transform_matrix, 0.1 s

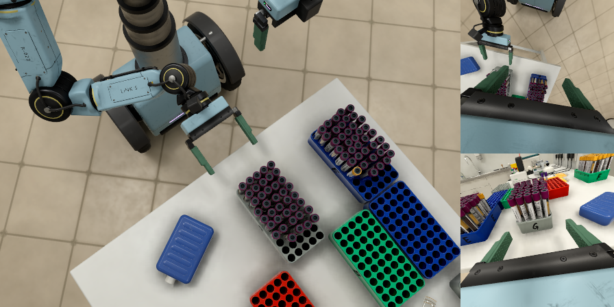R 529 -81 64, 97 -1 -25, 0 -100 2, 110. L 447 100 318, 0 0 -100, 0 100 0, 110. Camera 707 -227 975, -19 15 -97, 60 80 1
right matrix: 0.251 -0.003 0.968 0.529 0.022 -1.000 -0.009 -0.081 0.968 0.024 -0.251 0.064; gripper: 0.110
left matrix: -1.000 -0.001 -0.001 0.447 -0.001 1.000 0.000 0.100 0.001 0.000 -1.000 0.318; gripper: 0.110

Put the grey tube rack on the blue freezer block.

right matrix: 0.252 -0.012 0.968 0.536 0.020 -1.000 -0.018 -0.078 0.968 0.024 -0.251 0.063
